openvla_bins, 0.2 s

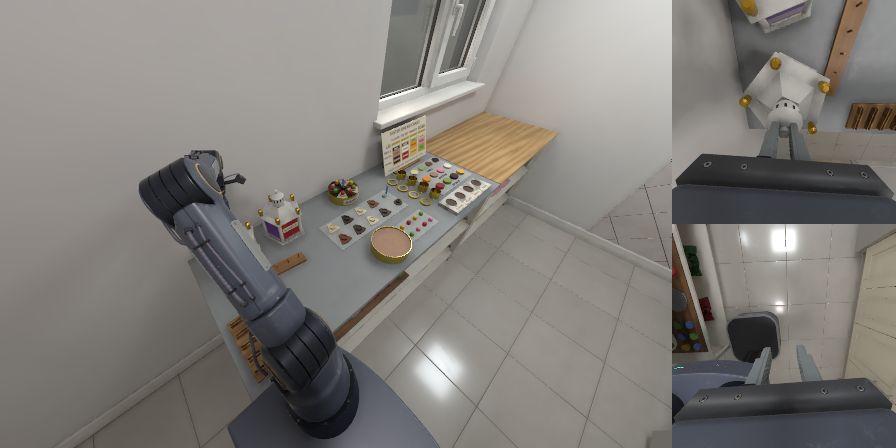R 452 395 287, 0 70 72, 68 53 -51, 35. L -398 -10 784, -14 73 67, 59 60 -54, 14. Base. Head 47 46. Camera 795, 0 -69 -72

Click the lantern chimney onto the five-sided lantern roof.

128 128 128 128 128 128 82 128 129 129 128 127 127 82 128 128 128 128 128
